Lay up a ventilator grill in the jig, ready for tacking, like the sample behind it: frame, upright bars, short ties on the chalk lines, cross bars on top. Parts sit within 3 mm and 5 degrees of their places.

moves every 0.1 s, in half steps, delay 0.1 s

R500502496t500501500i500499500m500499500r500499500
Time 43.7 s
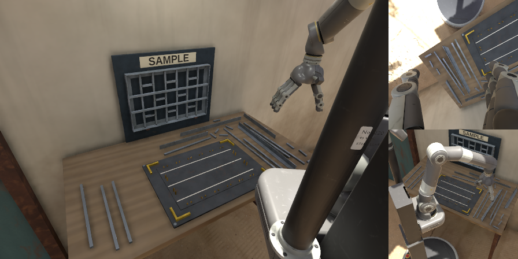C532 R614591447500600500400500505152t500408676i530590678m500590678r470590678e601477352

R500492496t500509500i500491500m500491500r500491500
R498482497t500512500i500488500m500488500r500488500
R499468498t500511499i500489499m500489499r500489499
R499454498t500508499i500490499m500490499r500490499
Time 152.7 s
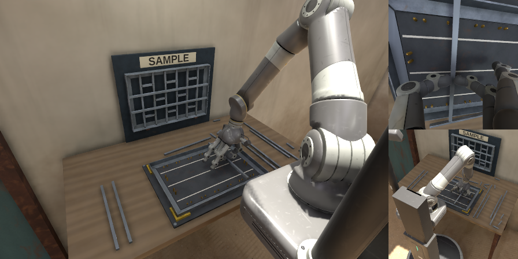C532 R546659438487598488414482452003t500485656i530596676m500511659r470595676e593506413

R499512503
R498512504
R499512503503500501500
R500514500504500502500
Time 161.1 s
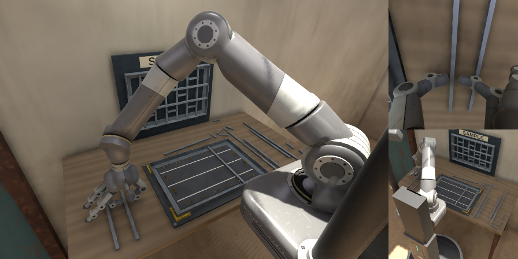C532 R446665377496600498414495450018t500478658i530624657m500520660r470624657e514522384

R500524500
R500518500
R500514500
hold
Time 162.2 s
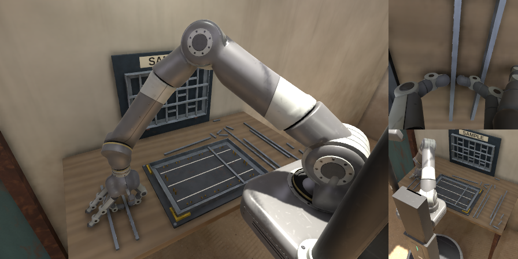C532 R446669378496600498413495450010t500482657i530624657m500516660r470624657e512525384

Rt500503501m500495500
Rm500500501
Rt500499500m500499499
Rt500504497i500497503m500490494r500497503
Rt500509494i500493506m500481488r500493506
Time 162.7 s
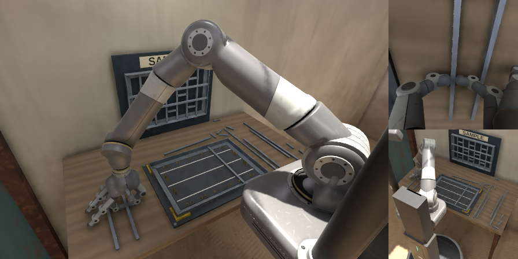C532 R446669378496600498414495450006t500483657i530624657m500513660r470624657e512525384

Rt500513492i500493506m500476484r500493506
Ri500492506m500479486r500492506
Rt500514493i500492506m500478486r500492506
Ri500492506r500492506
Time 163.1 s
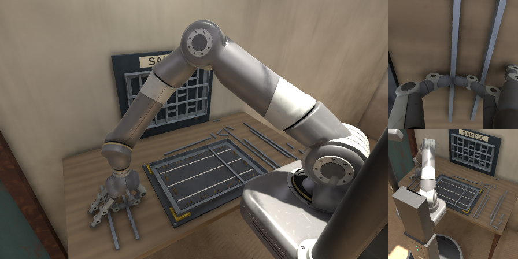C532 R446669378496600498414495450004t500484656i530615665m500511659r470615665e512525384

Ri500492505r500492505
Ri500492505r500492505
R503500501i500492505r500492505
R504486502i500492505r500492505
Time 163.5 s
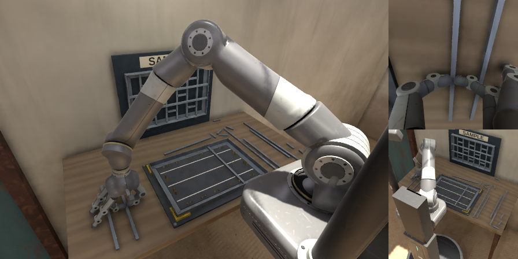C532 R445669377494600497414494450003t500485657i530611668m500511659r470610668e513524384

R508466505
R520438513500500500500i500492505r500492505
R542422525498500501500i500493503r500494503
R568438542495500503500
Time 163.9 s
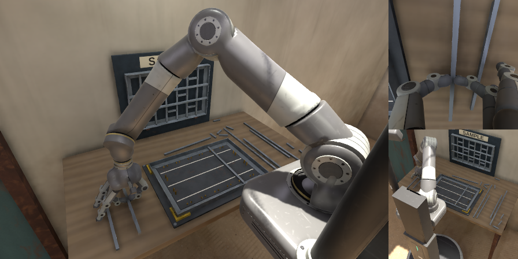C532 R450657381494600497414493450003t500485657i530601674m500511659r470601674e521515386

R584466553493500504500
R590486559495500503500i500496502m500477485r500497501
R592496557495500503500
R593500556493500504500r500496501
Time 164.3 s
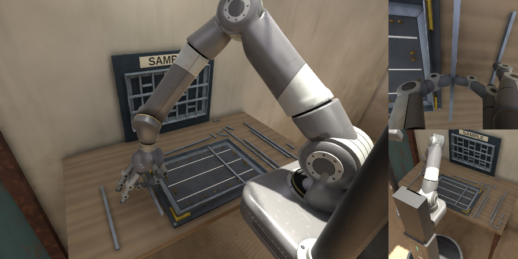C532 R470653393490599493414488450003t500485657i530596676m500511660r470597675e537506395

R592502557493500504500
R581504552495500503500
R566510540494500502500
R546516527
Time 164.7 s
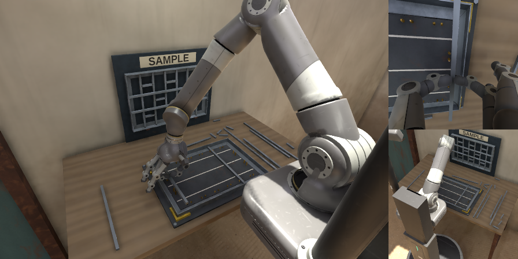C532 R488654404487599489415483451003t500485657i530594677m500511660r470594676e553505404

R527516516
R509510506500500500500
R501502502
hold
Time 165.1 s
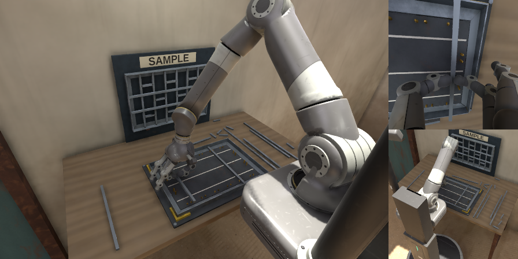C532 R491657406487598488415483451003t500485657i530594677m500511660r470594676e555507406

hold
R498504501
R498510504
R499514503
R500514500
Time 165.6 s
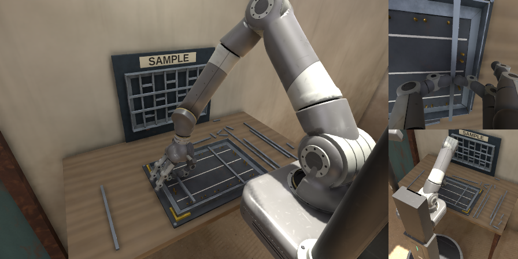C532 R491658406487598488415483451003t500485657i530594677m500511660r470594676e553508407

R498512501
R498510504503502501500
R499512503504502502500
R500512500504500502500
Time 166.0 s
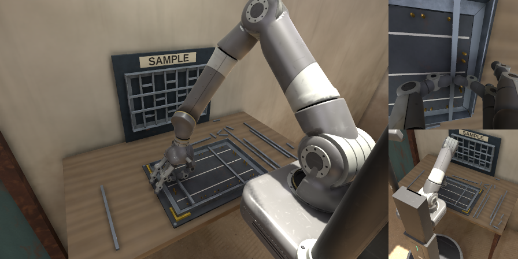C532 R490662407487598489414483451003t500485657i530594677m500511660r470594676e551510407

R502514499504500502500
R502514499
R501510497501500502500
R500506500
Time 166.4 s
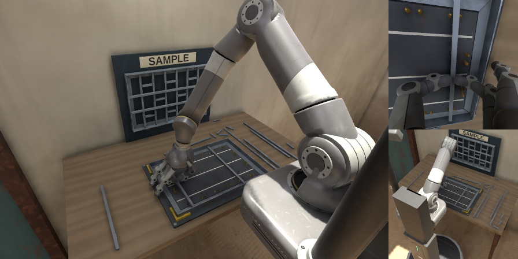C532 R490665407485598491415483451003t500485657i530594677m500511660r470594676e548511407

R501504502
R500502500
hold
hold
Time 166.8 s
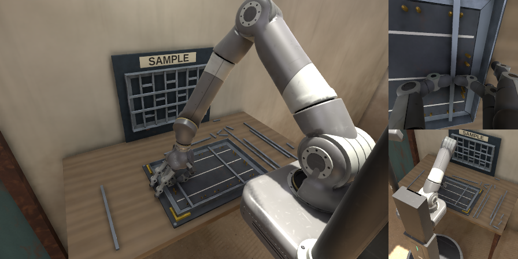C532 R490666407485598491415483451003t500485657i530594677m500511660r470594676e548511407

Rt500507496m500488493
Rt500500501m500499500
Rt500498500m500501500
Rt500497500m500502500
Rt500496500m500503499
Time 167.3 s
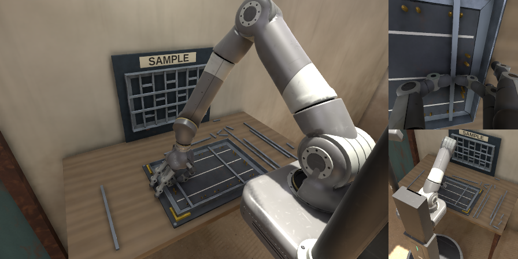C532 R490666406485598491415483451006t500484657i530594677m500513661r470594676e548511407

Rt500496500i500502499m500503499r500502499
Rt500496500i500504498m500504499r500504498
Rm500502500
Rt500497501
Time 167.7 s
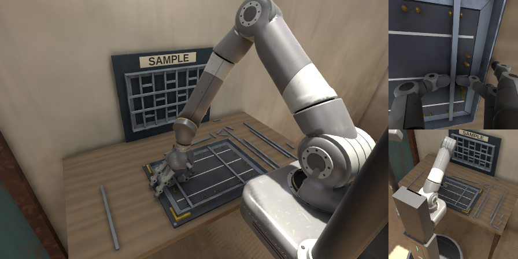C532 R490666406485598491415483451013t500480656i530597676m500517660r470596675e548511407

hold
hold
R499486498t500495502i500513493m500502500r500513493
R491468494502500499500i500517490r500518490
R463458476t500499501i500516490r500516490
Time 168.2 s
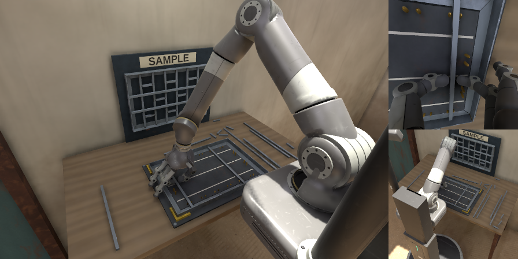C532 R490663406485598491415483451017t500477657i530604672m500518660r470603671e549509405

R431460456502500496500t500501500i500515489r500515489e470486465
R415476445t500502500i500511491e446500461
R411490443502500496500i500508493r500509494e434510460
R410496441504500495500t500501500r500504497
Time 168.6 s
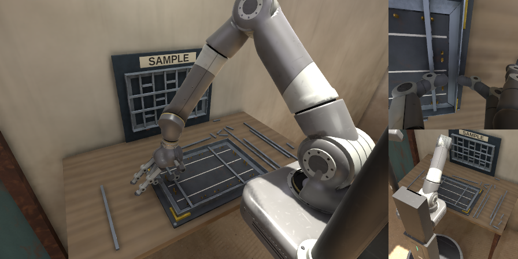C532 R475657397487599493414485451019t500477658i530621660m500519660r470621660e538508397

R408500443504500495500i500502498r500502498
R408500443502498496500
R410500441502498496500r500501499
R410500441502500496500i500501500
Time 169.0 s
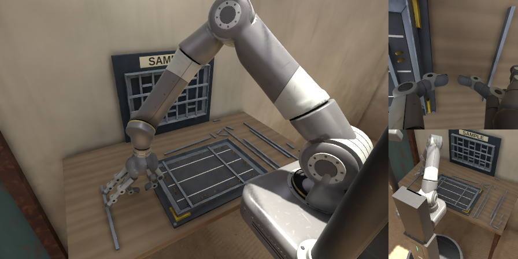C532 R455656384492600495414490450018t500478658i530624657m500519660r470624657e523514388

R413502442502500496500
R423508450503500498500
R435514458503500498500
R457518473
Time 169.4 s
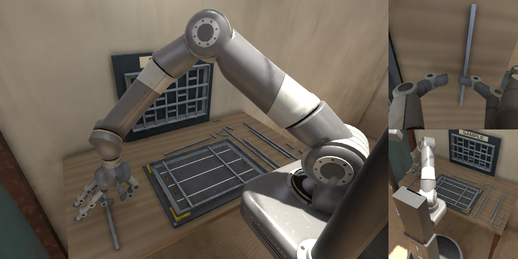C532 R436658372495600497414494450018t500478658i530625657m500519660r470625656e511523379

R477520486
R492512495
hold
hold
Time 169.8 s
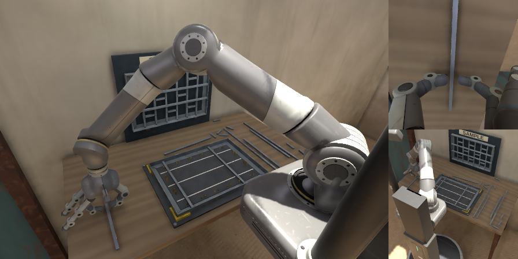C532 R432661369496600498414495450018t500478658i530625657m500519660r470625657e508526377

hold
R501516502
R501530502
R503532501
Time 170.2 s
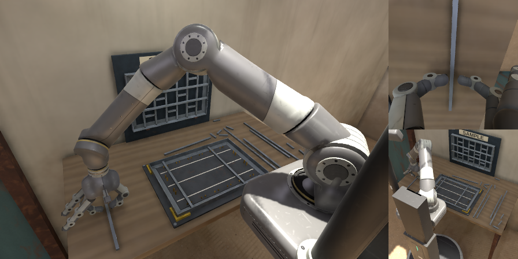C532 R432664369496600497414495450018t500478658i530625657m500519660r470625657e507528378

R500524500
R500518500
R500512500
R500506500
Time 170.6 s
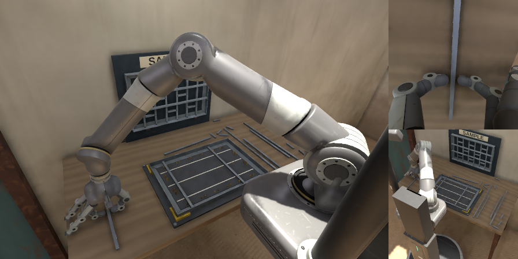C532 R432669369495600497414495450018t500478658i530625657m500519660r470625657e506531378

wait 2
Rt500505500m500495500
hold
Rm500495500
Rt500503501m500495500
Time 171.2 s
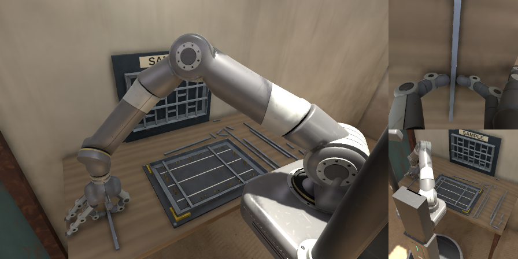C532 R432669369495600498414495450010t500482657i530625657m500515660r470625657e506531378

Rt500503501m500495500
Rm500501500
Rt500501499i500499501m500496497r500499501
Rt500506496i500496503m500486492r500496504
Rt500511493i500493506m500477486r500493506
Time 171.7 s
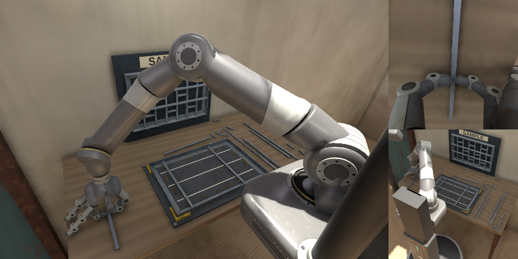C532 R432669369495600498414495450005t500484657i530624658m500513660r470624657e506531378

Rt500513492i500493506m500477485r500493506
Rt500514492i500492506m500477485r500492506
Ri500492506r500492506
Ri500492506r500492506
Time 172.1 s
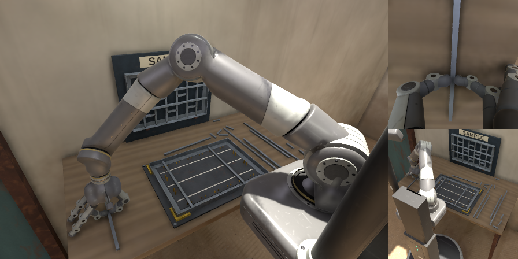C532 R432669369495600498414495450003t500485657i530614665m500511659r470615665e506531378

Ri500492505r500492505
Ri500492505r500492505
R503492501i500492505r500492505
R503476501i500492505m500477485r500492505
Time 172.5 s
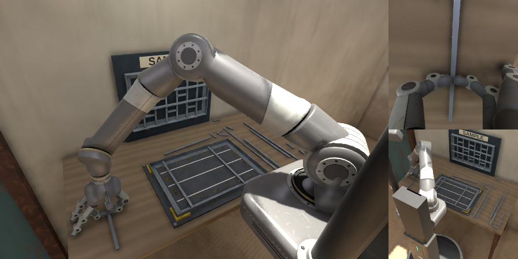C532 R432668369495600497414494450003t500485657i530609669m500511659r470608669e506530378

R513452509i500492505r500492505
R531426518500500500500i500494503r500492504
R555426534498500501500
R576452548497500502500
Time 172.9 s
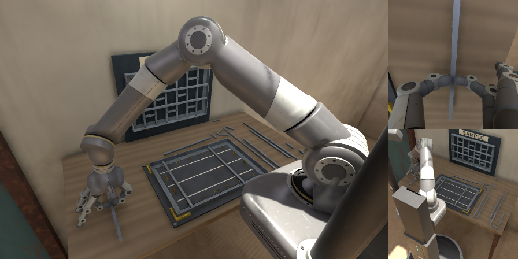C532 R439655373494600497414493450003t500485657i530600674m500511660r470599675e515519380

R588480555i500497501r500496502
R592492557496500500500i500496502
R593498556
R595500558497500502500
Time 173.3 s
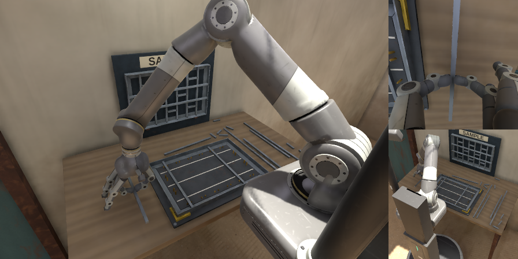C532 R459653386492600495414491450003t500485657i530597676m500511660r470595676e529509389

R592498555497500502500
R592498557497500502500
R592500557
R592500557497500499500
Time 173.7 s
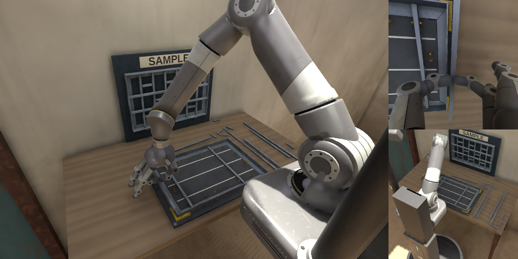C532 R479653398490599493414488450003t500485657i530596676m500511660r470595677e544504397

R591498556497500502500
R593498556497500502500
R593500556497500502500
R591500556497500502500
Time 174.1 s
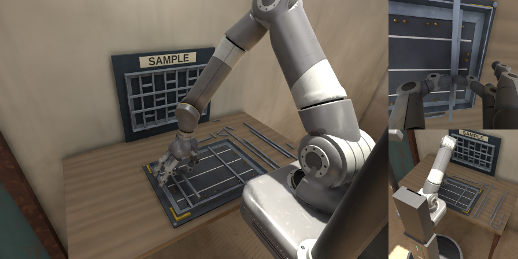C532 R500653411488599490415485450003t500485657i530596676m500511660r470595677e561502404

R587504554
R575508547498500501500
R555512534
R535516521497502499500
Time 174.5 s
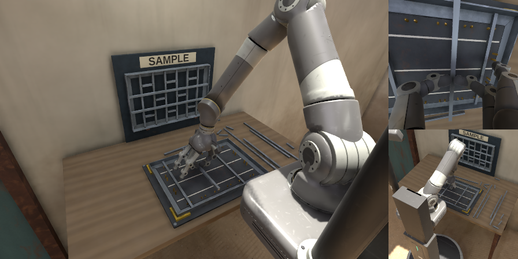C532 R516655421486598489415482450003t500485657i530596676m500511660r470595677e575503409

R516514511
hold
R500500500502500499500
hold
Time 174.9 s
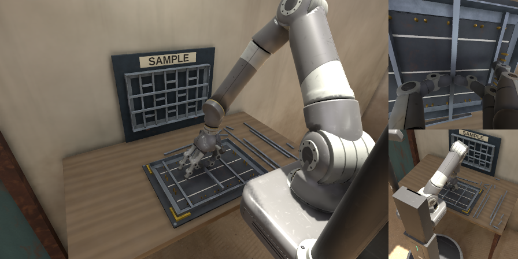C532 R519657422487598488414483451003t500485657i530596676m500511660r470595677e576505411

hold
hold
R500502500
R498508501
R498512501
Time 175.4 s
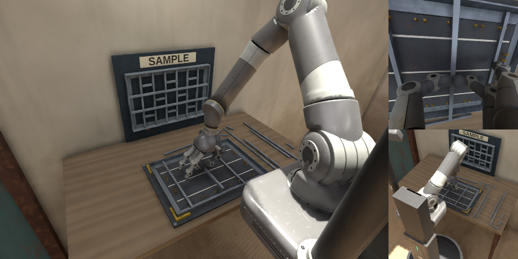C532 R518657422487598488414483451003t500485657i530596676m500511660r470595677e575505411

R498514501
R499512503
R498510504501500502500
R499512503504500502500
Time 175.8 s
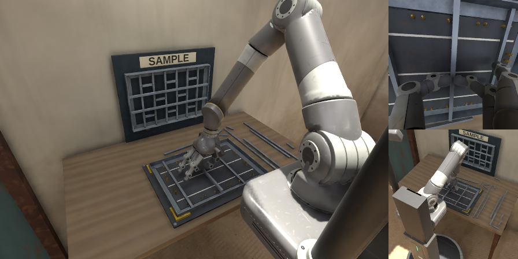C532 R518661423487598488414483451003t500485657i530596676m500511660r470595677e574508413

R500514500504500502500
R501514497504500502500
R501514497
R502510499
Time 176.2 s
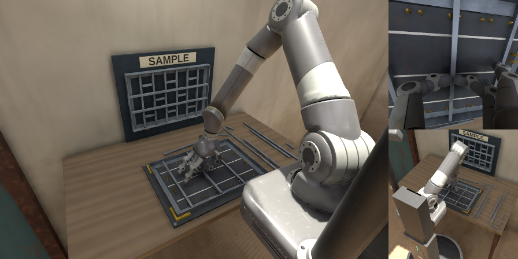C532 R518664423485598491415482451003t500485657i530596676m500511660r470595677e572509414

R501506502503500501500
R500504500
hold
hold
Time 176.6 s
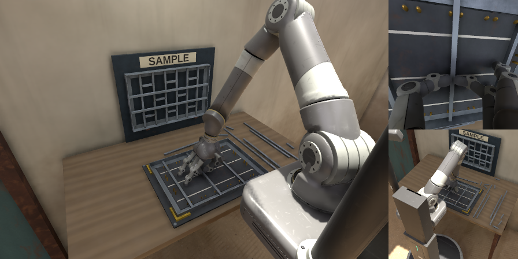C532 R518666423485599492415483451003t500485657i530596676m500511660r470595677e570509414

R500500500t500511493i500499500m500483490
Rt500504498m500494497
R500500500t500499500i500501500m500501500
Rt500498500i500501500m500502500
Rt500496500m500502499
